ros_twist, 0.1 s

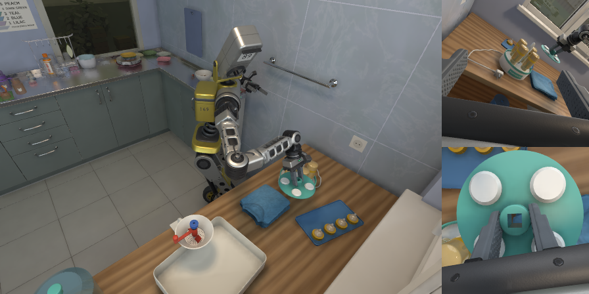R 391 -401 217, 29 -31 -91, -74 -67 0, 33. L 251 307 305, 62 -78 -7, -70 -60 40, 110. Base. Camera 74 -1165 988, -4 78 -62, 100 7 3

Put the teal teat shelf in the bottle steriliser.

right_twist: {linear: {x: -0.017, y: 0.180, z: 0.104}, angular: {x: 0.00, y: -0.01, z: -0.11}}
right_gripper: {position: 0.023}
left_twist: {linear: {x: 0.000, y: 0.000, z: 0.000}, angular: {x: 0.00, y: 0.00, z: 0.00}}
left_gripper: {position: 0.110}
cmd_vel: {linear: {x: 0.000, y: 0.000}, angular: {z: 0.00}}
